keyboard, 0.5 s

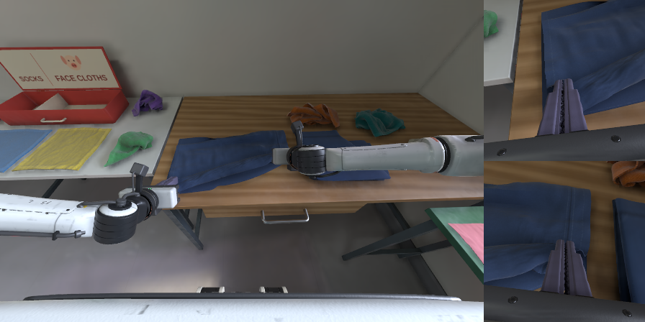R 156 462 432, -2 68 73, 100 0 3, 3. L -235 465 303, -3 65 76, 100 0 3, 2. Base. Head 0 50. Camera 1282, 0 77 64, 100 0 0

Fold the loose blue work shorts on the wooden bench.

R> z33 L> z34
